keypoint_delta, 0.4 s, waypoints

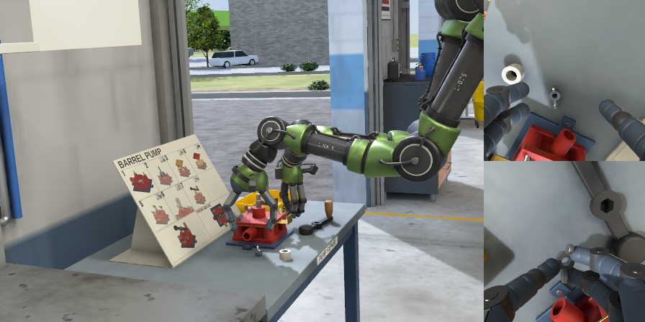R 116 498 1772, 0 100 1, 43 0 -90, 6, tips 0 -13 144, 12 14 146, -12 6 146. L -1 454 1513, 0 100 0, -100 0 1, 69, tips 0 44 145, 12 -43 147, -12 -42 146. Camera 546, -1 19 98, 100 6 0

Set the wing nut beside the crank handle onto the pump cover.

R469439442499500492501500506t500509496i500492497m500493497 L500500500495501499504501499t500500500i500500500m500500500
